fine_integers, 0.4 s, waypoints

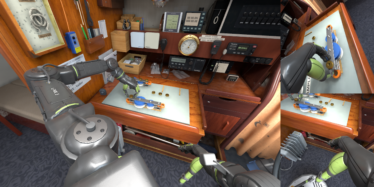R 281 141 64, -42 30 -86, 73 67 -12, 96, tips 15 -12 123, 21 106 124, 4 106 125, -13 107 122, -28 104 102. L 294 579 73, 0 0 -100, -86 51 0, 31, tips 15 -23 125, 24 -70 125, 7 -69 125, -10 -42 59, -22 -40 54. Base. Head 59 38. Camera 63 78 525, 40 67 -62, 86 -51 0
28080,14097,6372,-10887,-23687,-1381,9600,1496,-1203,12306,2111,10565,12424,395,10633,12532,-1254,10669,12163,-2814,10436,10223,29379,57896,7338,15542,-27254,-19,3089,1512,-2346,12454,2412,-6954,12537,660,-6916,12516,-989,-4211,5944,-2203,-4037,5405,0,0,0,10372,6716

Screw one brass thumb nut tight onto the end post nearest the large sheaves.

28093,14101,6367,-10885,-23680,-1381,9600,1492,-1200,12307,2112,10562,12425,393,10631,12533,-1256,10666,12164,-2815,10434,10224,29223,57946,7336,22933,-21465,-99,3146,1499,-2312,12460,2417,-6967,12542,658,-6938,12518,-983,-4083,6534,-2176,-3989,5796,7,0,1,10367,6714
